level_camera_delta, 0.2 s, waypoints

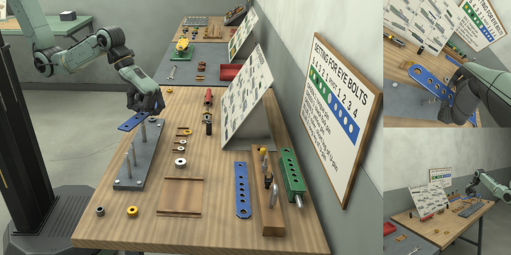R -163 486 921, -13 99 -10, 91 7 -41, 20, tips 21 28 130, 23 81 131, 8 54 76, -14 52 67. Base. Camera 626, -1 50 86, 100 1 0

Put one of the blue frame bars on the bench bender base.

R492497465501481500485t501523489i504479488m500500500r500500501 B500500500
